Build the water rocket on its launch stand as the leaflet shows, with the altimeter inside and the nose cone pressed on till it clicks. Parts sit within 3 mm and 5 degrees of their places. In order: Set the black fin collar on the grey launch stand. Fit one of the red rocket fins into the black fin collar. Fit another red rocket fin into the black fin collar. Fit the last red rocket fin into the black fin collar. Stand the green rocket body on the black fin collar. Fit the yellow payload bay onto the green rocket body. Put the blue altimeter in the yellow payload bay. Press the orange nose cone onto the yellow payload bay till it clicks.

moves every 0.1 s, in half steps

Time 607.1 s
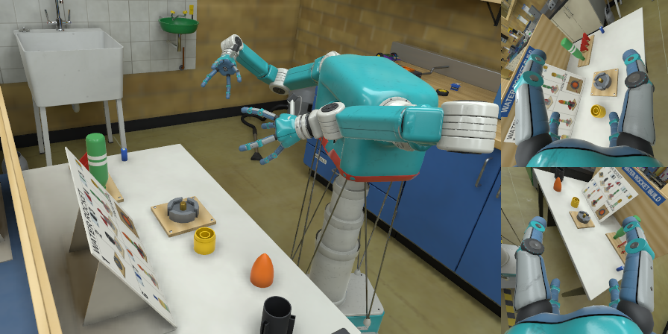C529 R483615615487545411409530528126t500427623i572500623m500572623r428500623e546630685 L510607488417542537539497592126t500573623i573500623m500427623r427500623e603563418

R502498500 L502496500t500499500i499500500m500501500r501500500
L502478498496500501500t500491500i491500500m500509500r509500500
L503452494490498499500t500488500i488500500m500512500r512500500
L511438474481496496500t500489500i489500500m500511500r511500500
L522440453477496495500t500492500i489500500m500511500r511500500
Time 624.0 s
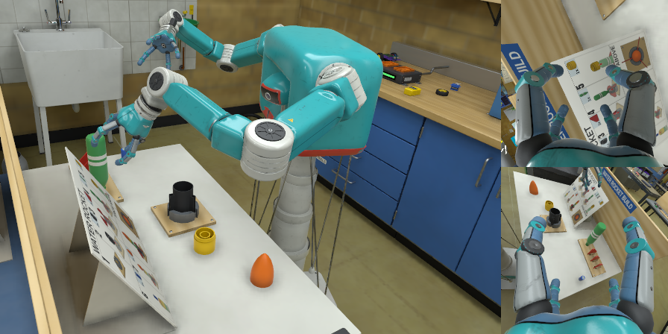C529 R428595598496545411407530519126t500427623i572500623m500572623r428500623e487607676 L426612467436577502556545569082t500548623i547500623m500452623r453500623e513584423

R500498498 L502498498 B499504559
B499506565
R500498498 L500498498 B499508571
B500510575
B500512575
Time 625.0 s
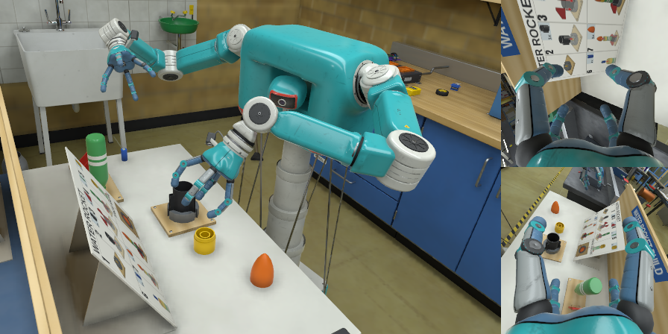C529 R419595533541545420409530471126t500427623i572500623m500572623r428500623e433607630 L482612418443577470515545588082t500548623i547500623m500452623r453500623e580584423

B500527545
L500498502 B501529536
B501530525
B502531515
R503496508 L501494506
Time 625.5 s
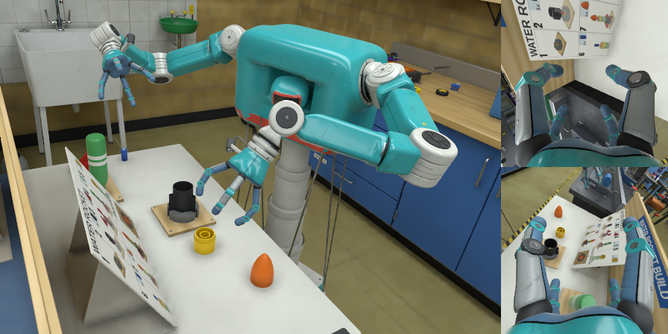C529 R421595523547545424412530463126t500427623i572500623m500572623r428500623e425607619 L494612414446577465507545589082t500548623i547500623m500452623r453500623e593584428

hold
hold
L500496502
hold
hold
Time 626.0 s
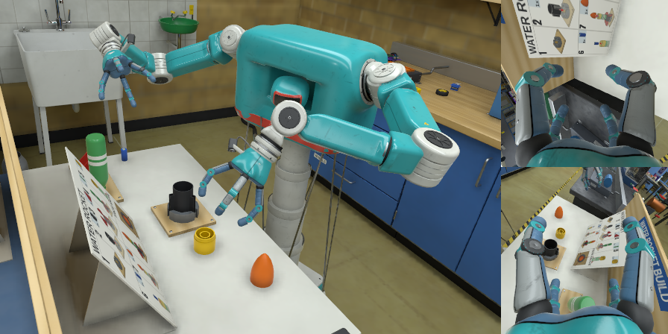C529 R422595522548545424412530462126t500427623i572500623m500572623r428500623e425607618 L494612414446577465507545589082t500548623i547500623m500452623r453500623e594584428

hold
hold
hold
R480516519t500507500i494500500m500494500r506500500 B500500500
R454538536504502501500t500512500i488500500m500488500r512500500
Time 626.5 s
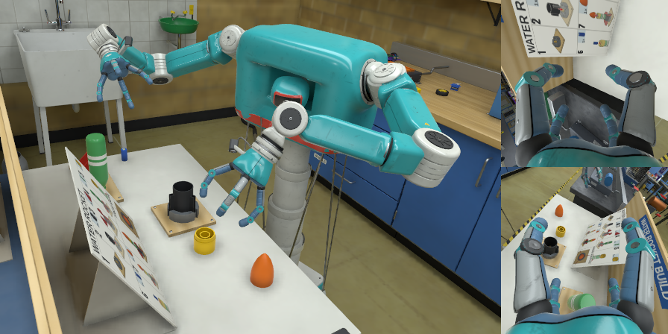C529 R419598523549545425413530461124t500431624i569500624m500569624r431500624e425607618 L497613413447577464505545589082t500548623i547500623m500452623r453500623e595584429

R440552550521504505500t500511500i489500500m500489500r511500500
R421566561539510509500t500509499i490500499m500490499r510500499 L492498503500502500500
R417574563550514514500t500506500i490500500m500490500r510500500 L490500501
R425576562557516517500t500505500i489500500m500489500r511500500
R430578553561518518500t500505500i488500500m500488500r512500500 L508494503
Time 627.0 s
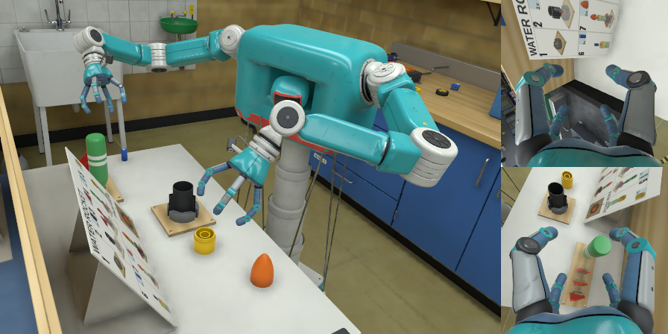C529 R398618541534577446406531486094t500444623i552500623m500552623r448500623e423599624 L494612414446577465507545589082t500548623i547500623m500452623r453500623e594584428

R431584543561522520500t500506500i489500500m500489500r511500500
R431590541560524524500t500507500i489500500m500489500r511500500 L504500497500498500500
R435590545556524525500t500508500i488500500m500488500r512500500
R439588544550522524500t500509500i488500500m500488500r512500500
R445582540541518523500t500509500i488500500m500488500r512500500
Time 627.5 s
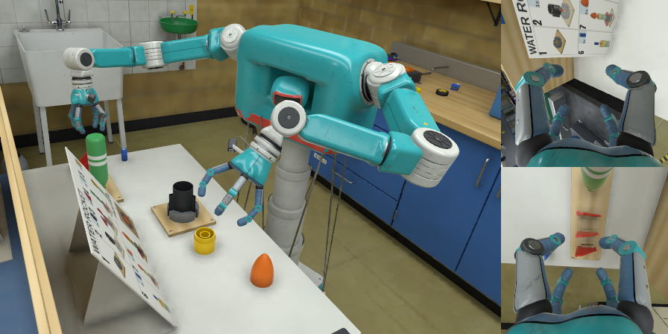C529 R379644554508599488402510518065t500456623i535500624m500535624r465500624e420595617 L494612414446577465507545589082t500548623i547500623m500452623r453500623e594584428

R456566530529514518500t500511500i487500500m500487500r513500500
R471546522518508512500t500512500i488500500m500488500r512500500
R486522514509504507500t500512500i494500500m500494500r506500500 L502496502
R496504503t500513500i495500500m500495500r505500500
Rt500504499i493500498m500493498r507500498 L502496500
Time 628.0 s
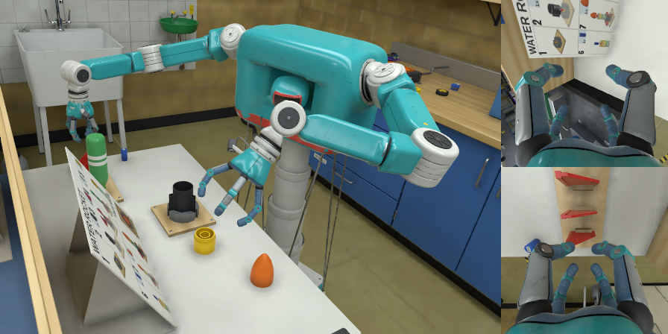C529 R373653558500600500403500524035t500474623i523500624m500523624r477500624e420597613 L494613414446577465507545589082t500548623i547500623m500452623r453500623e594584428

R502496500t500515493i476500488m500476488r524500488
Rt500503499i496500498m500496498r504500498 L502496502
Rt500513495i486500492m500486492r514500492
Rt500496503i512500505m500512505r488500505
Rt500497503i511500505m500511505r489500505
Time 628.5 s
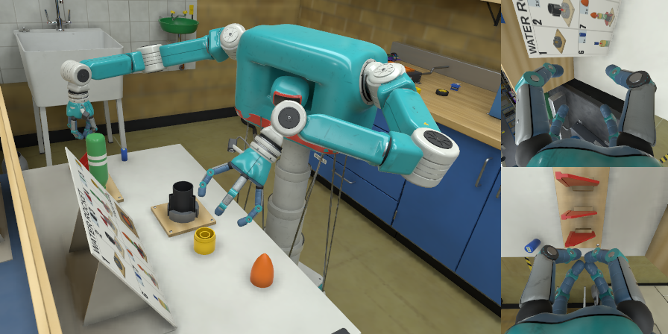C529 R373652558500600500403500524016t500482621i512500619m500512619r488500619e420597613 L494612414446577465507545589082t500548623i547500623m500452623r453500623e594584428

hold
hold
R502496502
hold
hold
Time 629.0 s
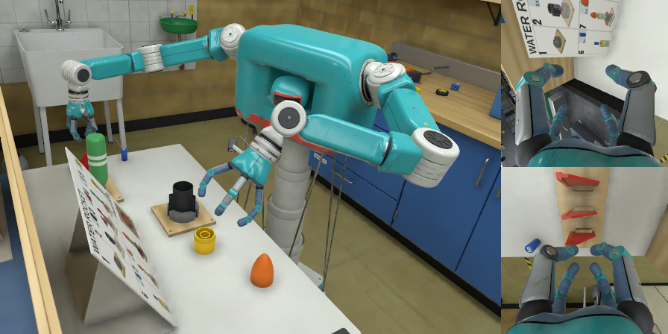C529 R373652558500600500403500524029t500479623i521500623m500521623r479500623e420597613 L494612414446577465507545589082t500548623i547500623m500452623r453500623e594584428

hold
R511516507
R520536512
R515548508
R506550503
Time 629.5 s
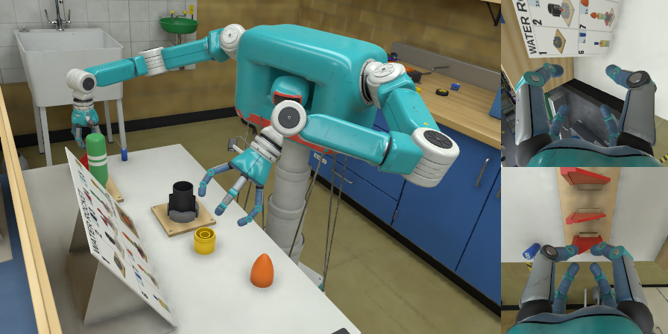C529 R376661560500600500403500524029t500479623i521500623m500521623r479500623e421600615 L494612414446577465507545589082t500548623i547500623m500452623r453500623e594584428

R502548502
R502540500
R500522502
R500504500500500500500
hold
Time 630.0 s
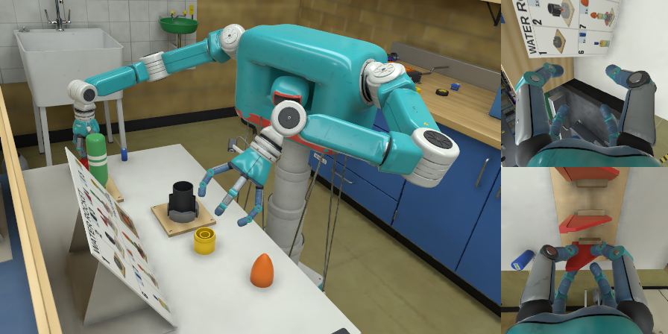C529 R376668560500600500403500524029t500479623i521500623m500521623r479500623e422604613 L494612414446577465507545589082t500548623i547500623m500452623r453500623e594584428

R502496502
hold
hold
hold
Rt500505500i495500500m500495500r505500500
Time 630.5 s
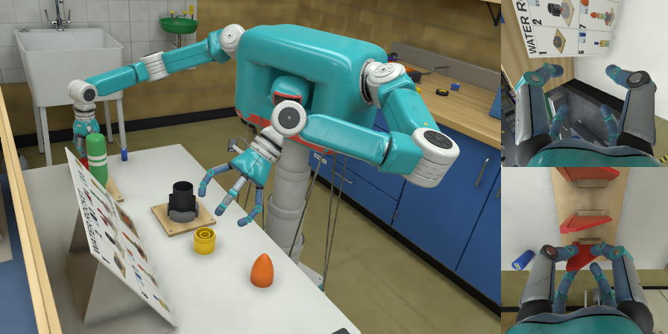C529 R376668560500600500403500524029t500479623i521500623m500521623r479500623e422604614 L494612414446577465507545589082t500548623i547500623m500452623r453500623e594584428

L500498502
Rt500505500i495500500m500495500r505500500
Rt500505500i494500500m500494500r506500500
Rt500505500i495500500m500495500r505500500
Rt500505500i494500500m500494500r506500500
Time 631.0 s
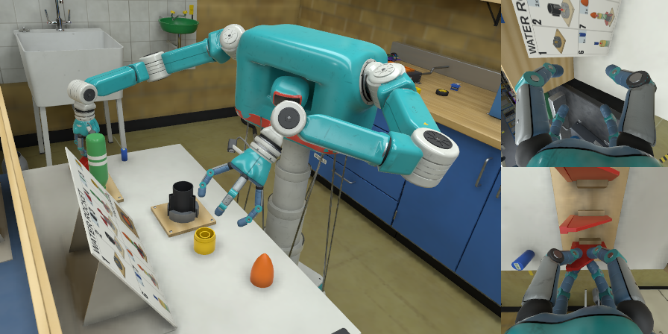C529 R376668560500600500403500524012t500487623i513500624m500513624r487500624e422604614 L494613414447577465507545589082t500548623i547500623m500452623r453500623e594584428

Rt500505500i494500500m500494500r506500500
Rt500505500i494500500m500494500r506500500
Rt500501499i498500499m500498499r503500499
Rt500507495i489500493m500489493r511500493
Rt500513491i480500486m500480486r520500486
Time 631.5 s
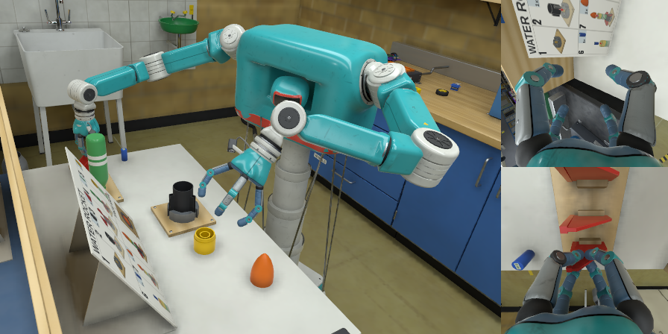C529 R376668560500600500403500524005t500491623i509500623m500509623r491500623e422604614 L494613414447577465507545589082t500548623i547500623m500452623r453500623e594584428

Rt500517489i476500483m500476483r524500483
R502480502r522500484
R502450502t500515491i478500485m500478485r522500485
R511420494
R532400486
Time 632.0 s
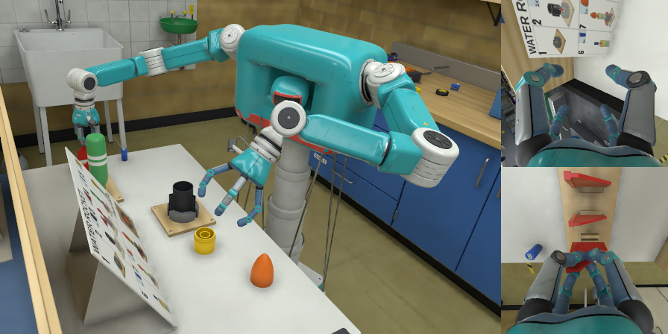C529 R378656559500600500403500524003t500492622i508500622m500508622r492500622e421600616 L494613414447577465507545589082t500548623i547500623m500452623r453500623e594584428

R559404476e492464519
R584422465e496476513
R599448457500486498500e498494500
R607468454500462498500e499504492
R612482449500438500500e497508478
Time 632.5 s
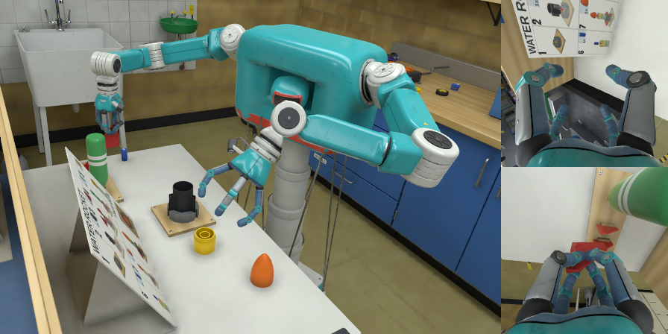C529 R402640548500600500400500504003t500492622i508500622m500508622r492500622e420596617 L494613414447577465507545589082t500548623i547500623m500452623r453500623e594584428

R612488447500424500500
R610492445502414500500
R607492442500410500500e492496441
R603492438500408500500e491488433
R599490437500408500500
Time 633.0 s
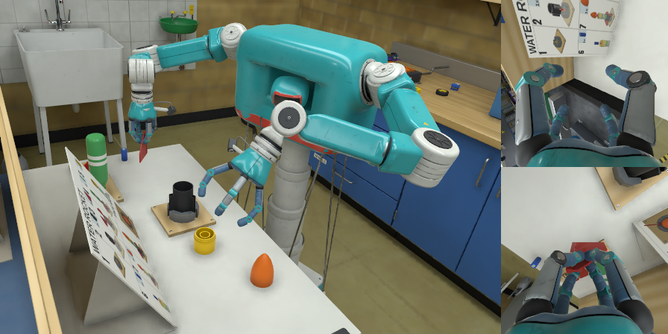C529 R431639531499600500430499429003t500492622i508500622m500508622r492500622e418596604 L494612414447577465506545589082t500548623i547500623m500452623r453500623e594584428

R596490433500406500500e500490411
R594492429500408500500e504480405
R595492425502410500500
R595490421502416500500
R594492419500428500500
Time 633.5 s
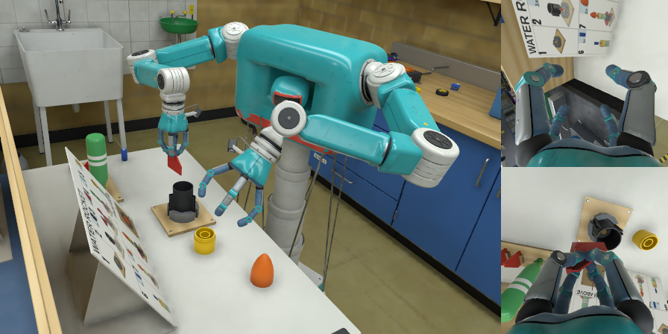C529 R457637511500600501506501400003t500492622i508500622m500508622r492500622e422594576 L494613414447577465506545589082t500548623i547500623m500452623r453500623e594584428

R592496419500442500500
R587504424500462500500
R576516432
R554528453498498500500
R527536478
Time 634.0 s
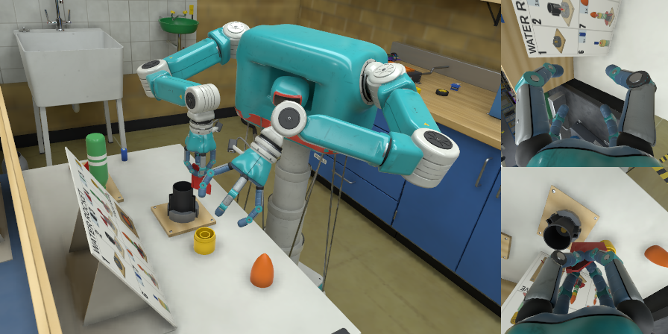C529 R476642493500600501529501404003t500492622i508500622m500508622r492500622e435595552 L494613414447577465506545589082t500548623i547500623m500452623r453500623e594584428

R507530495 L500496502
R500514502
hold
hold
hold
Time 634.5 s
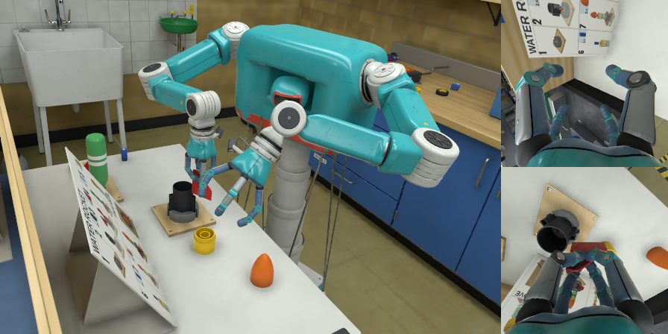C529 R476645493500600500528500404003t500492622i508500622m500508622r492500622e436597552 L494612414447577465506545589082t500548623i547500623m500452623r453500623e594584428

hold
hold
hold
R501498504500500498500
R499502506
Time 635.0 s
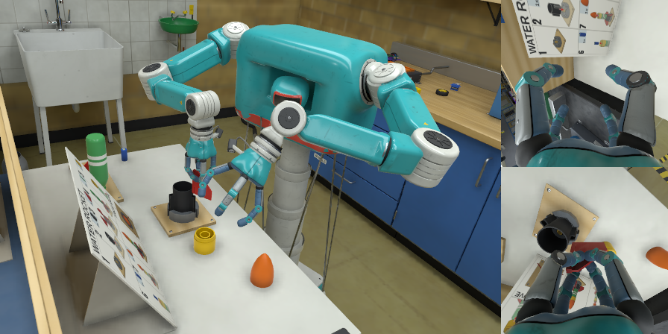C529 R476645493501600500528500404003t500492622i508500622m500508622r492500622e436597553 L494612414447577465506545589082t500548623i547500623m500452623r453500623e594584428

R497504508497500496500
R495504509
R495504509499500496500
R497506508
R499504506500500498500
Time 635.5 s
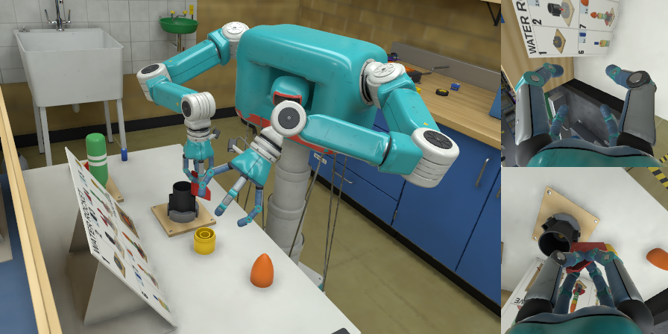C529 R475648495504600499528498404003t500492622i508500622m500508622r492500622e434599556 L494613414447577465507545589082t500548623i547500623m500452623r453500623e594584428

R500504502
R500506500
R502508502
R502508502
R500506502
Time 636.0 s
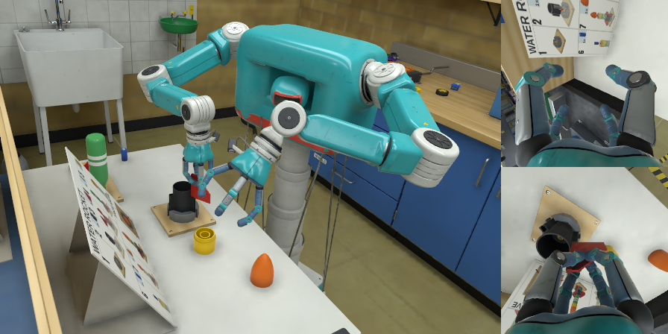C529 R475650495504600499528498404003t500492622i508500622m500508622r492500622e435600556 L494612414447577465506545589082t500548623i547500623m500452623r453500623e594584428

R500502502
hold
hold
R502514500
R502532500
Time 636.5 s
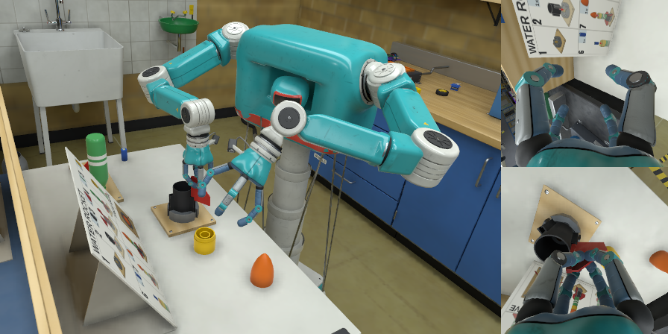C529 R475653495504600499528498404003t500492622i508500622m500508622r492500622e435601557 L494612414447577465506545589082t500548623i547500623m500452623r453500623e594584428

R500538502
R500536502
R500536502
R500530502
R500518500
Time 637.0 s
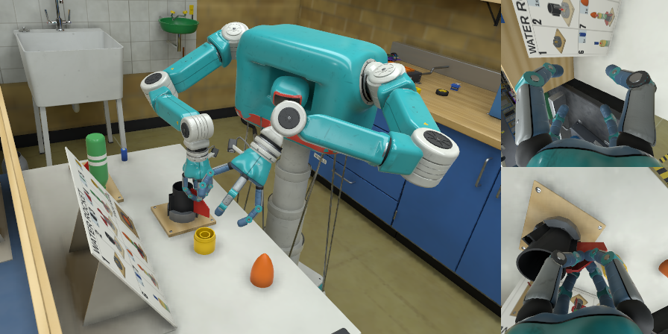C529 R475663495504600499528498404003t500492622i508500622m500508622r492500622e437606558 L494612414447577465506545589082t500548623i547500623m500452623r453500623e594584428

hold
Ri478499484m501478485r521499485
hold
Rt500511494i482499489m501483490r516499490
R498500502t500504498i494500497m500494497r506500497
R498502502t500499500i501500500m500501500r499500500
Rt500498500i502500500m500502500r498500500
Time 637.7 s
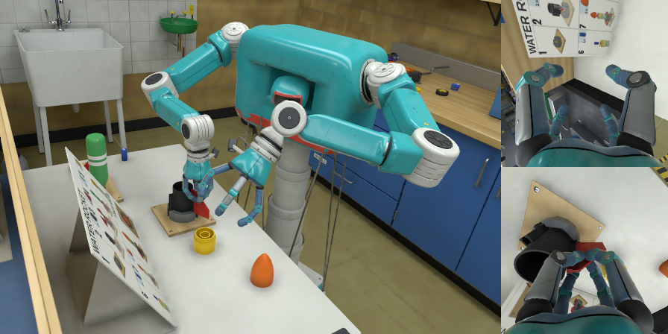C529 R475663495504600499528498404005t500491622i510500623m500510623r490500623e437607558 L494612414446577465506545589082t500548623i547500623m500452623r453500623e594584428

R498494502t500496500i503500500m500503500r497500500
R498466502t500495501i504500500m500504500r496500500
R495434505t500491501i508500500m500508500r492500500
R480408519t500492501i508500500r493500500
R463400537t500496500i505500500m500505500
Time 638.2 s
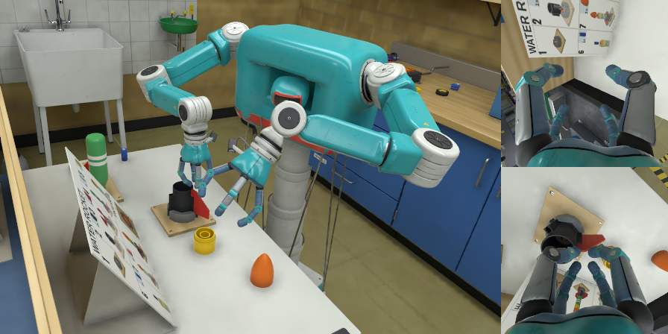C529 R472648498504600499528498404022t500482623i517500623m500517623r483500623e433601558 L494613414446577465506545589082t500548623i547500623m500452623r453500623e594584428

R441410556
R424428566
R415444574
R411452578
R407460577
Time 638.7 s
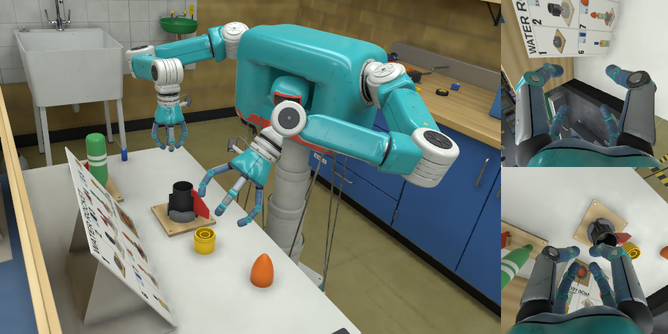C529 R450631517504600499528498404024t500482623i518500623m500519623r481500623e420591579 L494613414446577465507545589082t500548623i547500623m500452623r453500623e594584428

R401470575500496500500e473462600
R396480570500480500500
R394488566500462502500
R391498561501448504500
R388506555499442504500
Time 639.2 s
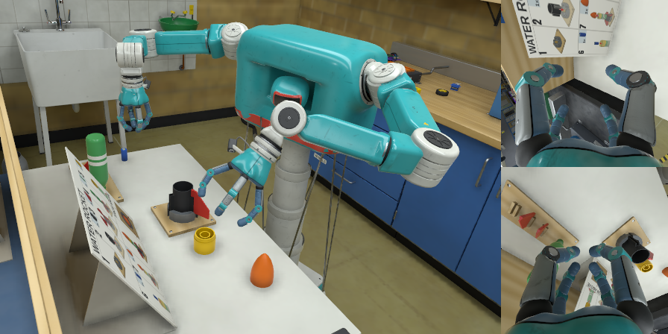C529 R420629535503600500556498417024t500482623i518500623m500519623r481500623e415582605 L494612414446577465506545589082t500548623i547500623m500452623r453500623e594584428

R387516549499438504500
R387526545501436504500
R391536543501436504500
R394548540501438504500
R410564534501446504500
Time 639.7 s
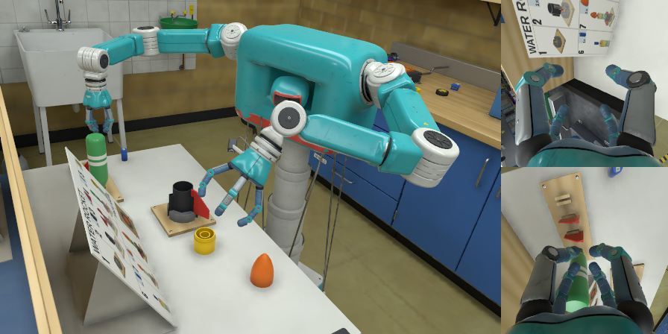C529 R390639546502600500592499461024t500482623i518500623m500519623r481500623e416582613 L494612414446577465506545589082t500548623i547500623m500452623r453500623e594584428

R431574525501458504500
R459568513499476504500
R483554506
R496530503500498502500
hold
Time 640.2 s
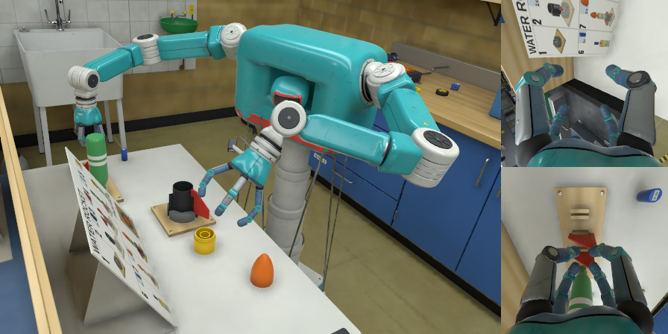C529 R382654549500600500597500476024t500482623i518500623m500519623r481500623e417589611 L494612414447577465506545589082t500548623i547500623m500452623r453500623e594584428

hold
hold
hold
R502518500500502500500t500497500i503500500m500502500r498500500
R502538498500506500500
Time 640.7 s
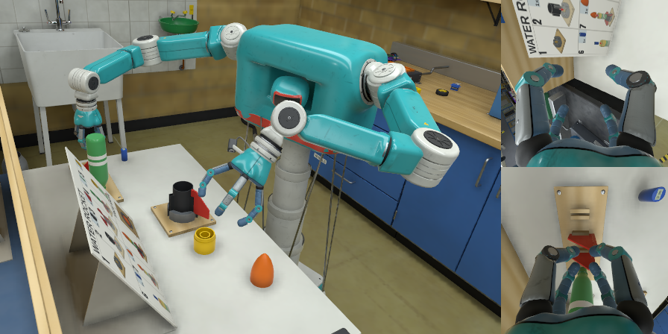C529 R382657549500600501597500475026t500480623i520500623m500520623r480500623e417590611 L494612414446577465506545589082t500548623i547500623m500452623r453500623e594584428

R502546500m500502500
R500544500
R502540502
R502532502
R502518500
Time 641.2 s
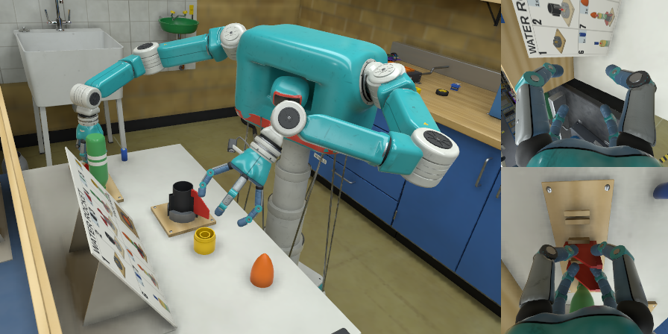C529 R382668549500600500596500473029t500479623i521500623m500521623r479500623e419596608 L494612414447577465506545589082t500548623i547500623m500452623r453500623e594584428

hold
hold
R500496502
hold
hold
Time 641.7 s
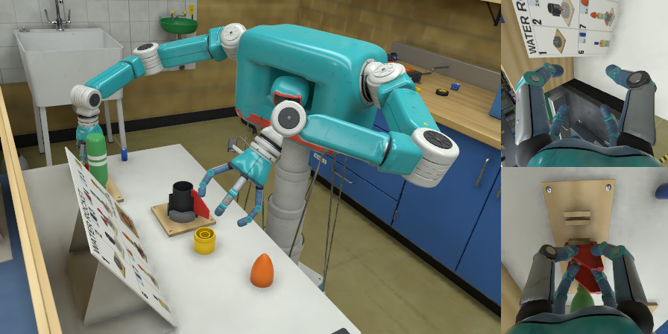C529 R382668549500600500596500473029t500479623i521500623m500521623r479500623e419596608 L494612414447577465506545589082t500548623i547500623m500452623r453500623e594584428

hold
Rt500504500i496500500m500495500r504500500
hold
Rt500504500i496500500r504500500
Rt500504500i496500500m500495500r505500500
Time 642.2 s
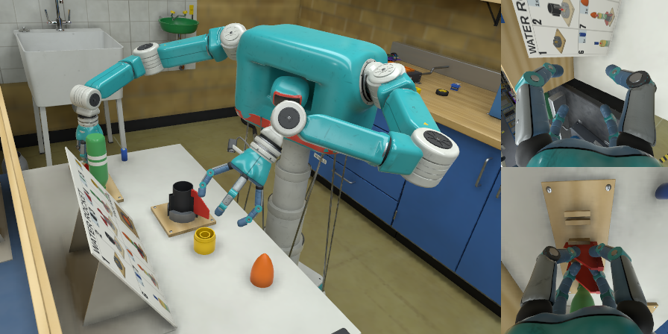C529 R382668549500600500596500473020t500483623i518500623m500517623r483500623e419596608 L494612414447577465506545589082t500548623i547500623m500452623r453500623e594584428

Rt500504500i496500500m500495500
Rt500504500i496500500m500495500r505500500
Rt500504500i495500500m500495500r505500500
Rt500504500i495500500m500495500r505500500
Rt500504500i495500500m500495500r505500500
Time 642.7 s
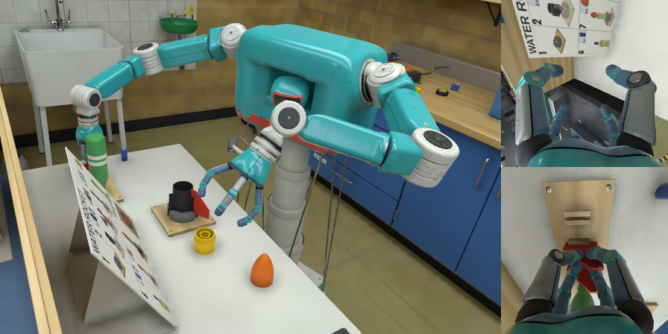C529 R382668549500600500596500473008t500489623i512500623m500510624r489500624e419596608 L494612414447577465506545589082t500548623i547500623m500452623r453500623e594584428

Rt500505500i495500500m500494500r506500500
Rt500503498i494500497m500493497r506500497
Rt500509494i485500491m500485490r515500490
Rt500515489i477500484m500477482r523500483
Rt500515490i478500484m500477483
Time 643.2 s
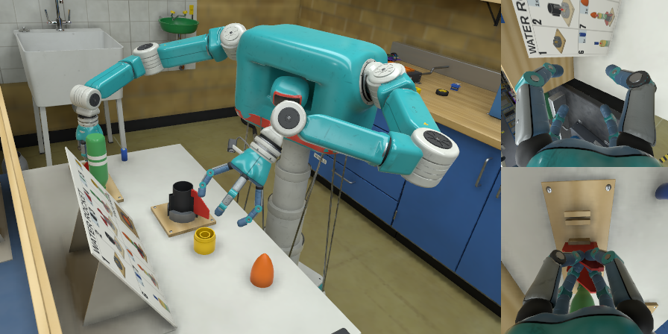C529 R382668549500600500596500473003t500491622i509500622m500507623r492500622e419596608 L494613414447577465506545589082t500548623i547500623m500452623r453500623e594584428

R502480502m500478484
R502448502e493470511
R508414499e490454515
R520390495e490448517
R539386489
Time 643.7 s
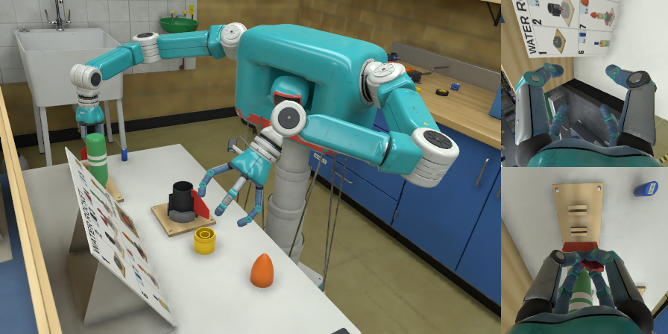C529 R385648548499600500596501473003t500491622i509500622m500507623r492500622e417587611 L494613414447577465507545589082t500548623i547500623m500452623r453500623e594584428

R566398483
R590424476500500498500
R607452470
R616476461
R619490452
